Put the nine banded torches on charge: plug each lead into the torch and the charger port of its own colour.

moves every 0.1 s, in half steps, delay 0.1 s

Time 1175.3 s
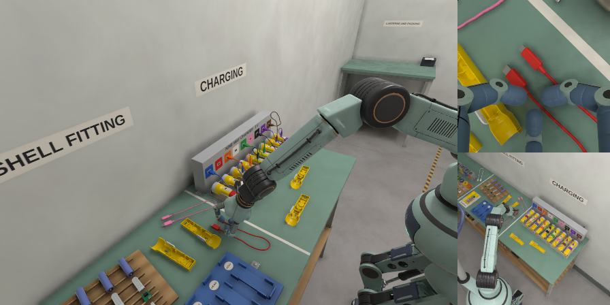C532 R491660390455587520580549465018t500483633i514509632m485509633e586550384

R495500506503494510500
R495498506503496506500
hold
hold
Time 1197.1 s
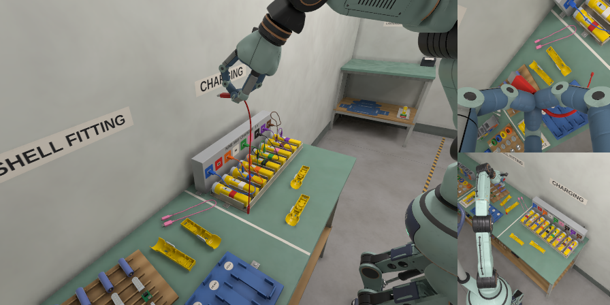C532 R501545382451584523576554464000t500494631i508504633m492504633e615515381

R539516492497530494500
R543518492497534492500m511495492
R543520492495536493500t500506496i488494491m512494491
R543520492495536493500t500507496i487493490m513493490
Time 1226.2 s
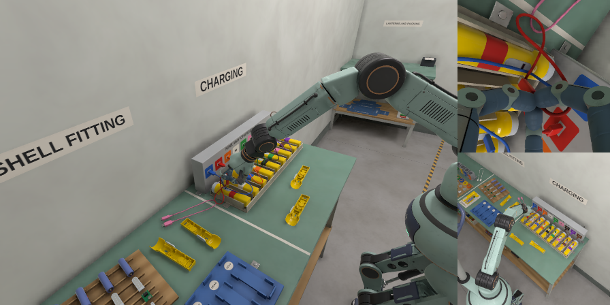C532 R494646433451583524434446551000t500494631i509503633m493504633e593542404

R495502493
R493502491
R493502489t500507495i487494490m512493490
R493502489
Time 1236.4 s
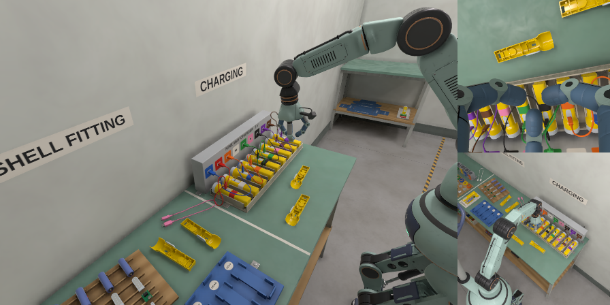C532 R560611452520598503404521482019t500483632i515509633m485509632e618518412

R538492520503492488500
R525494514503494494500
R511498507
R504500500500500498500
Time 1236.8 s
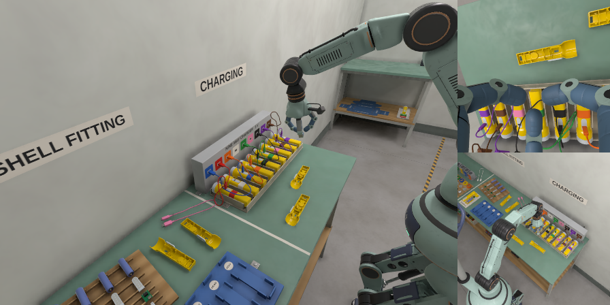C532 R568609456526596507407527477019t500483632i515509633m485509632e621515412

hold
hold
hold
B500501500
B500502500
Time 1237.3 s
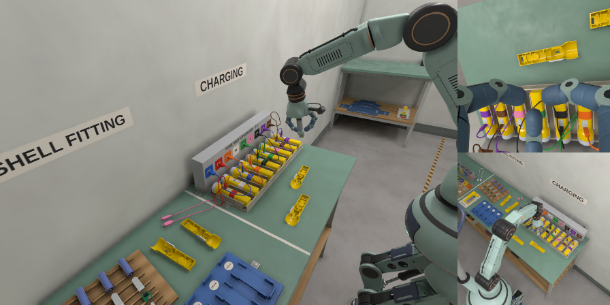C532 R568609456527596506407528477019t500483632i515509633m485509632e621515412

B501503500
B501505500
B501506499
B502507499
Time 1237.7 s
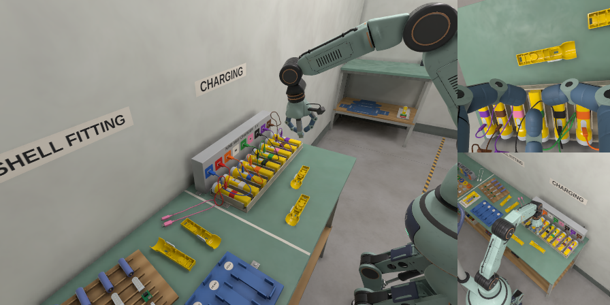C532 R567609454527596506407528477019t500483632i515509633m485509632e620515411

R500500500 B502509499
B502510499
B502512499
B503513499
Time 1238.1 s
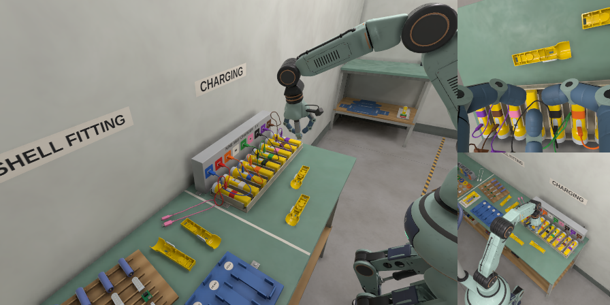C532 R565609451527596506407528477019t500483632i515509633m485509632e617515407

B503514499
B503515499
B503517499
B504518499
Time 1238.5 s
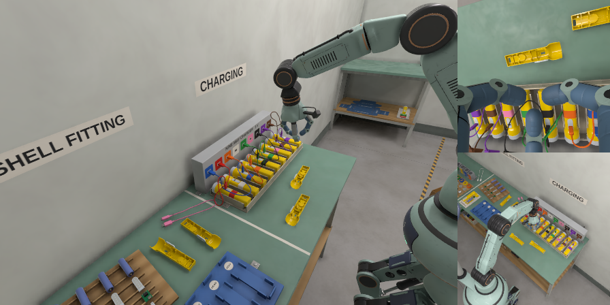C532 R561609447527596506407528478019t500483632i515509633m485509632e613515402

B504519498
B504520498
B504521498
B505522498
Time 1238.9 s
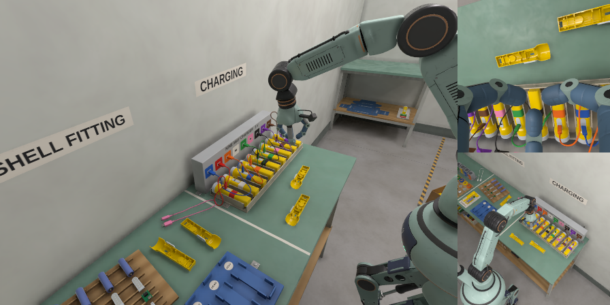C532 R555609440527596506406528478019t500483632i515509633m485509632e607515395

B505524498
B505525498
B505526498
B505527498
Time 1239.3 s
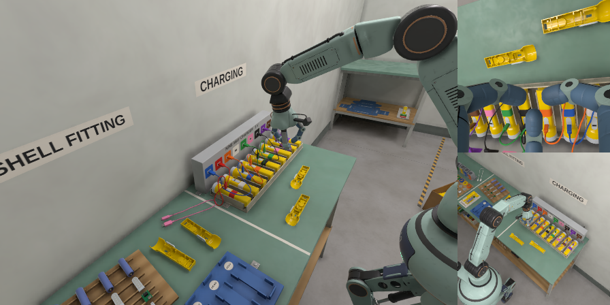C532 R549609432527596506406528479019t500483632i515509633m485509632e600515387

B506528498
B506528498
B506530498
B506531498
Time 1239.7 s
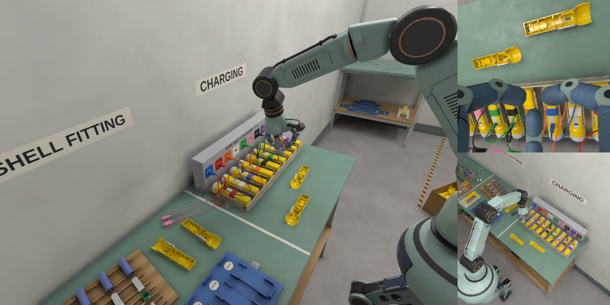C532 R541609423527596506406528479019t500483632i515509633m485509632e592515377

B507532497
B507532497
R500500502 B507534497
B507534497
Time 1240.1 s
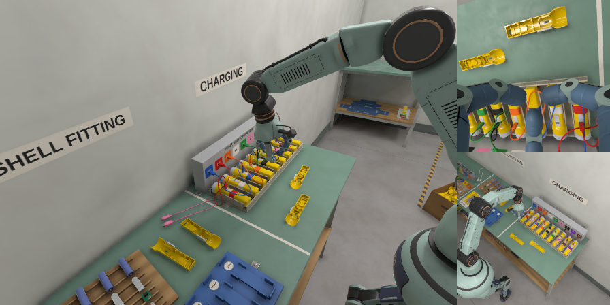C532 R532609413527596506406528480019t500483632i515509633m485509632e583515366

B507535497
B507535498
B507536498
B508537497
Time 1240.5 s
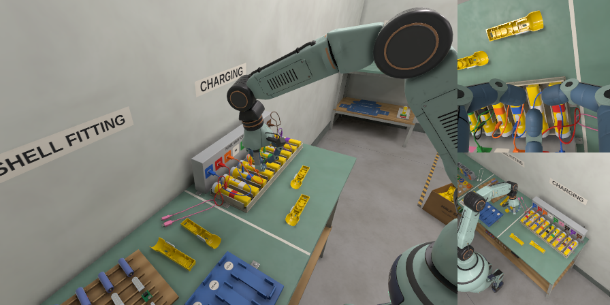C532 R524609403527596505406528481019t500483632i515509633m485509632e575515357

B508537497
B508538497
B508538497
B508539496
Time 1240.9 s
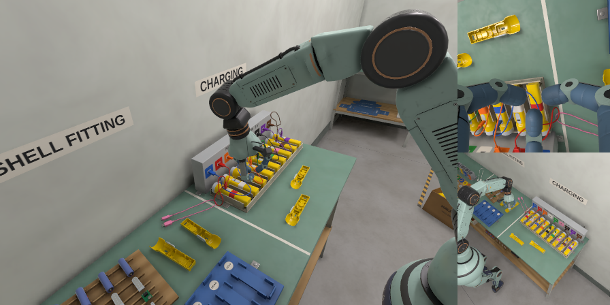C532 R513609391527596505406528482019t500483632i515509633m485509632e564515345

B508539497
B508539497
B508539497
B508539497
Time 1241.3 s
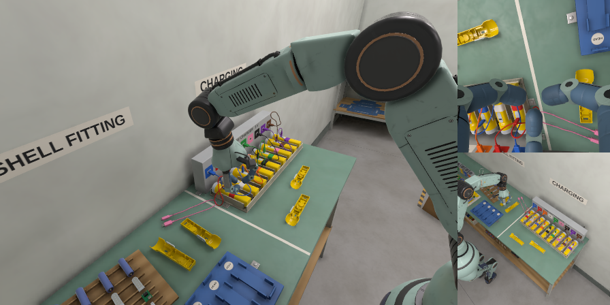C532 R501609377527596505405528483019t500483632i515509633m485509632e550515329

B508541497
B508540496
B509540496
B509540497
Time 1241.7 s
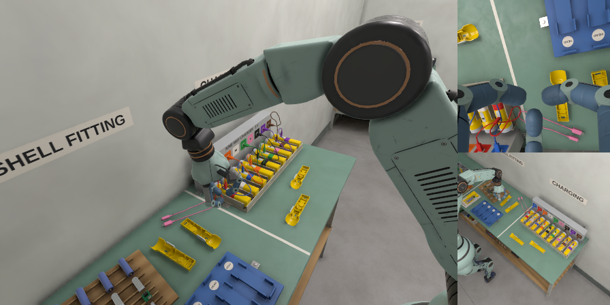C532 R491609366527596505405528484019t500483632i515509633m485509632e541515319

B508540497
B508541497
B508541497
B509541497
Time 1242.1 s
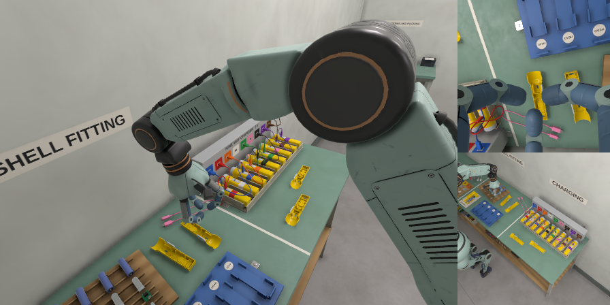C532 R479609354527596504405528485019t500483632i515509633m485509632e528515306

B509540497
B508540497
B508540496
B508540496
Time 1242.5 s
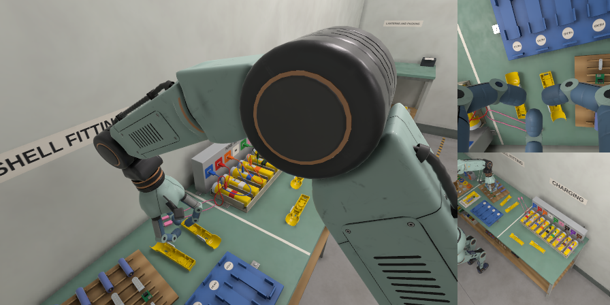C532 R466609340527596504405528486019t500483632i515509633m485509632e513515290

B508539497
B508538497
B508538497
B508538497
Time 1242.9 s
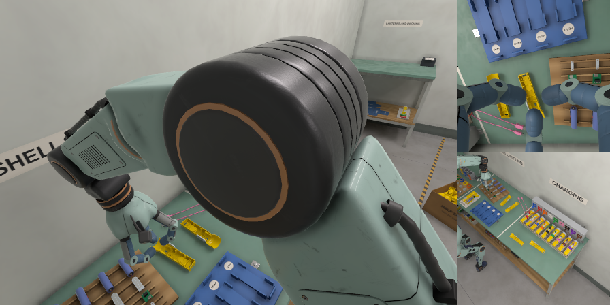C532 R455609329527596504405528486019t500483632i515509633m485509632e504515281

B508537497
B508537497
B507536497
B507535497
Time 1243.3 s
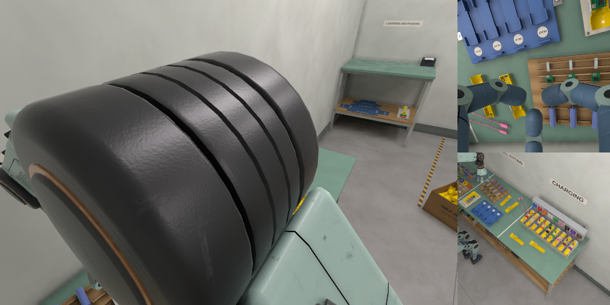C532 R444609318528596503405528487019t500483632i515509633m485509632e492515269

B507535497
B507534498
B507534498
B507533497
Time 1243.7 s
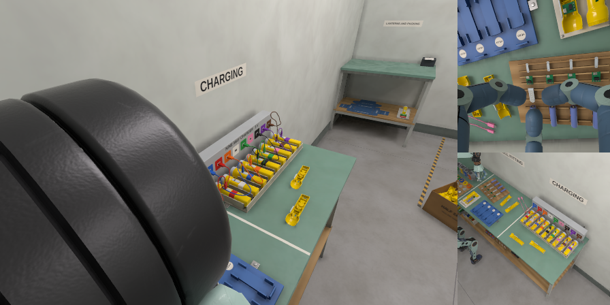C532 R434609308528596503405528488019t500483632i515509633m485509632e481515258

B507532497
B506531498
B506530498
B506529497
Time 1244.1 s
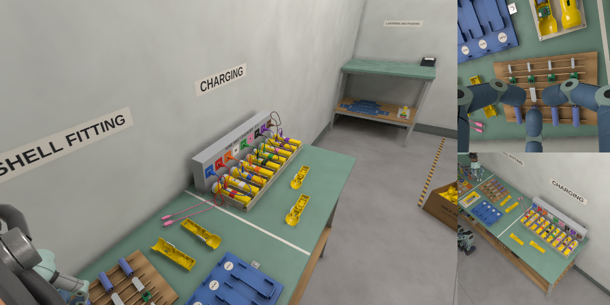C532 R423609297528596503405528489019t500483632i515509633m485509632e469515246

B506528497
B505527498
B505526498
B505525498
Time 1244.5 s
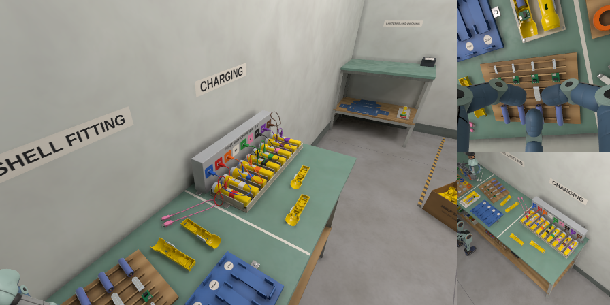C532 R415609290528596503404528490019t500483632i515509633m485509632e462515240

B505524498
B505522498
B505521498
B504520499
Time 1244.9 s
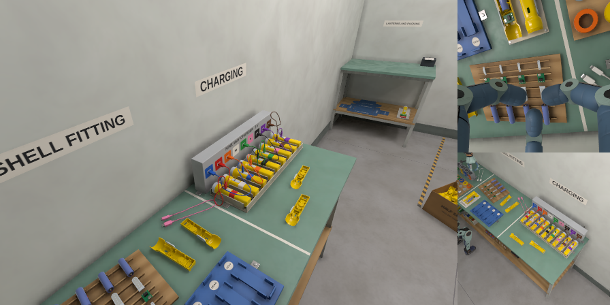C532 R408609283528596503404528490019t500483632i515509633m485509632e454515233

B504519499
B504518499
B503517498
B503516498
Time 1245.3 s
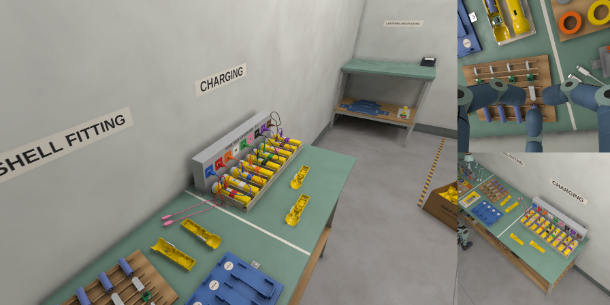C532 R402609277528596503404528491019t500483632i515509633m485509632e448515227

B503514499
B503513499
B502511499
B502510499
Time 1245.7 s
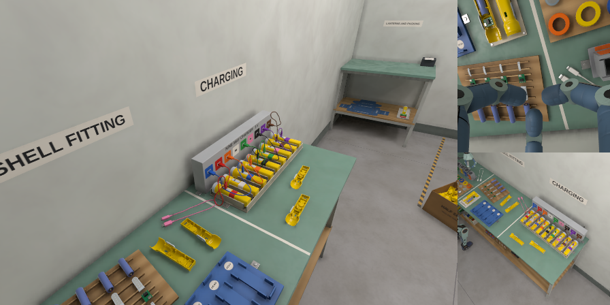C532 R397609273528596502404528491019t500483632i515509633m485509632e443515222

B502509500
B501508500
B501506500
B501504499
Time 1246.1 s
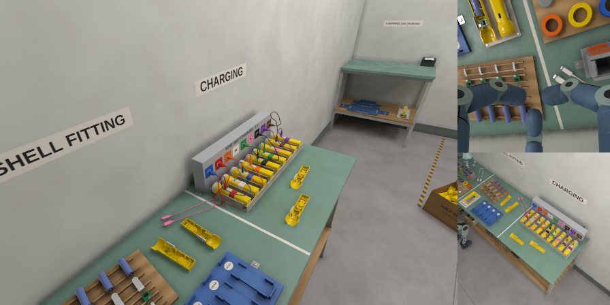C532 R394609270528596502404528491019t500483632i515509633m485509632e440515219

B501503499
hold
B500501500
hold
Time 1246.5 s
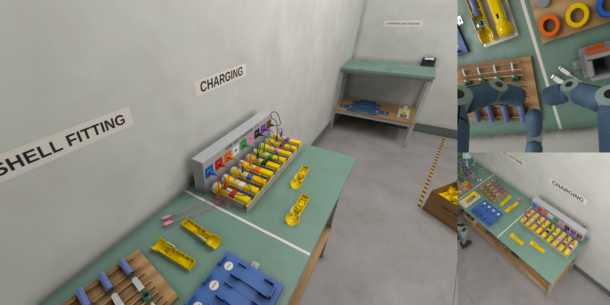C532 R393609270528596502404528491019t500483632i515509633m485509632e439515219

hold
hold
R487522505
R475544510
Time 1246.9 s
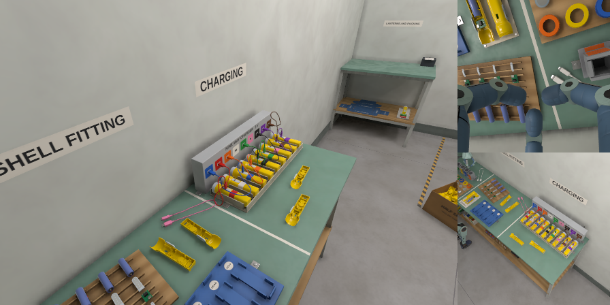C532 R394609270528596502404528491019t500483632i515509633m485509632e439515219

R462564514
R456578518500502500500
R450588519
R448594521
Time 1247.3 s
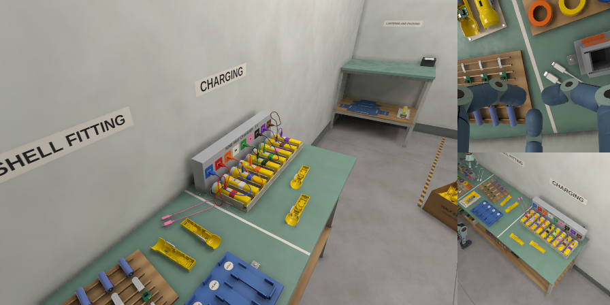C532 R386622272528596502404528492019t500483632i515509633m485509632e431525224

R450592519502502502500
R454582518
R460568514
R469552511
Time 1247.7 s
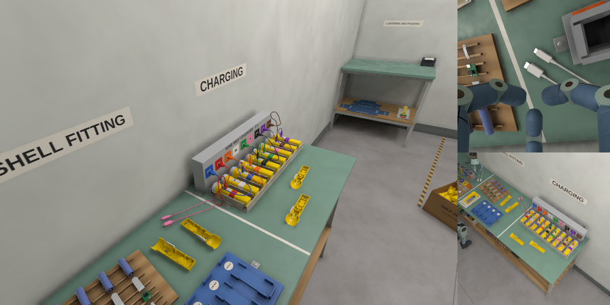C532 R374644277528596502404528493019t500483632i515509633m485509632e418545232

R479538508
R487526505
R494512503
hold
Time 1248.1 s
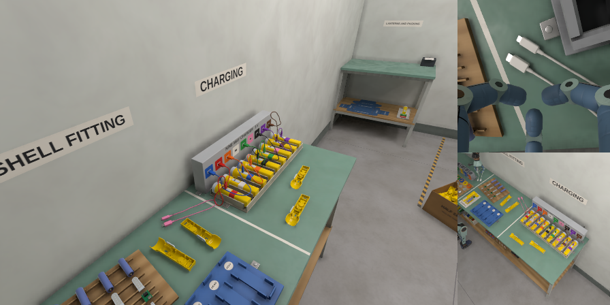C532 R370651279528596502404528493019t500483632i515509633m485509632e416551233

hold
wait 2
Ri496497501
hold
Ri496498501
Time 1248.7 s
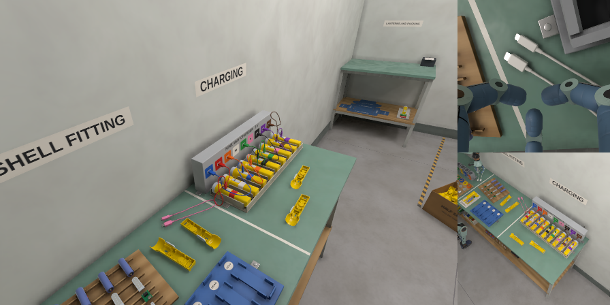C532 R370652279527596502404528493018t500483632i514508633m485509632e416551233

Ri496498501
Ri496498501
Ri496498501
Ri498499501
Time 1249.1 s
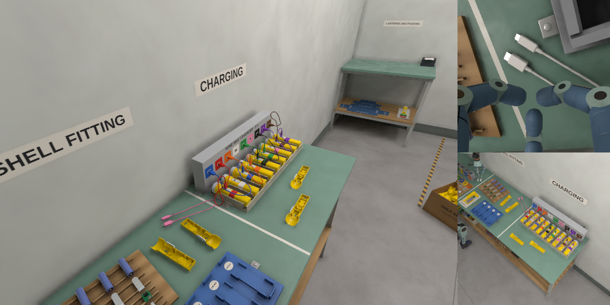C532 R370652279527596502404528493014t500483632i510505635m485509632e416551233

Ri500500502
Ri501500502
Ri501501503
Ri501501503
Ri502501503
R500502500i502501503
R504508500500500502500i503501503
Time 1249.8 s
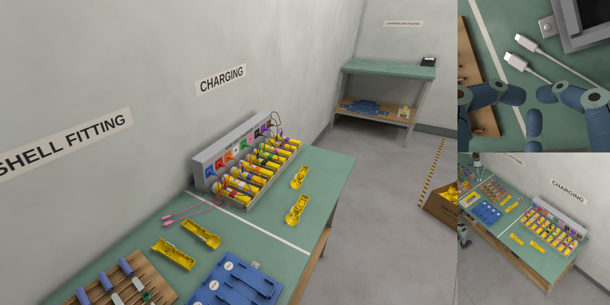C532 R370652279527596502404528493015t500483632i510506640m485509632e416551233

R510514501500500504500i503501503
R514518501499500506500i503502503
R516524500499498506500
R516528500499498506500i503502502
